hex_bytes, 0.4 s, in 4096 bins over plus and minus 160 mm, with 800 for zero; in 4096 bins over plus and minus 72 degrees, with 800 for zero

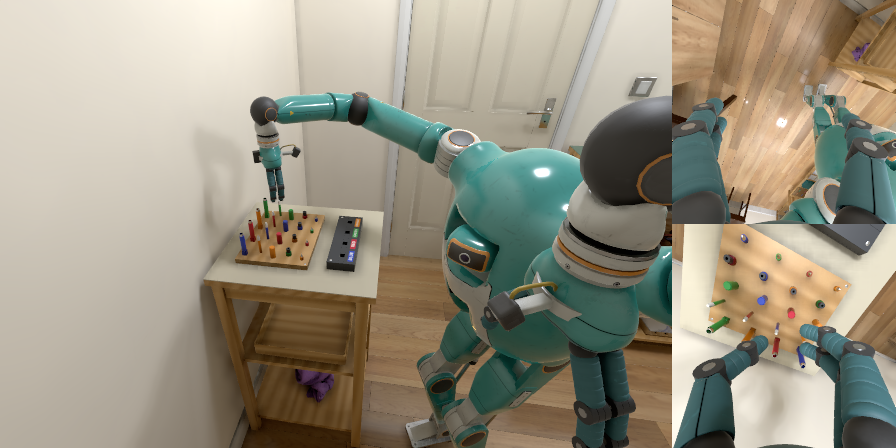R -182 486 899, 1 100 1, 31 1 -95, 34, tips 0 -26 146, 12 25 147, -12 25 147. L 197 323 208, 0 100 0, -23 0 97, 126, tips 0 75 145, 12 -74 147, -12 -74 147. Base. Camera 1525, 0 55 83, 100 1 0

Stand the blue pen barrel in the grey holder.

800800800800800800B9880080080080080080080080080080080080080080080000080080080080080080080080080086E8C9824
